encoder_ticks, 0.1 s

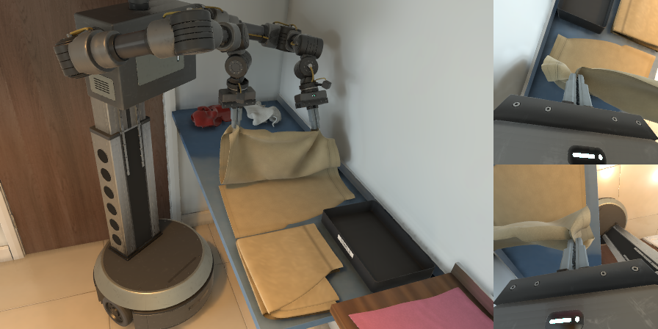R joints 110 -9 -103 103 -70 16 58, 399 60 273, 0 0 -100, -57 -82 0, 3. L joints 66 56 -62 109 -70 -19 103, 576 310 224, 46 -27 -84, -50 -86 1, 2. Torso joints 799. Base. Camera 1089 -931 924, -45 70 -56, 82 57 5
3300,1941,881,3222,1251,2228,2708,3,2798,2684,1348,3291,1251,1831,3217,2,799,0,0,2048

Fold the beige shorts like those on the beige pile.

3309,1934,895,3225,1246,2239,2721,5,2799,2698,1354,3311,1248,1834,3232,0,799,0,0,2048
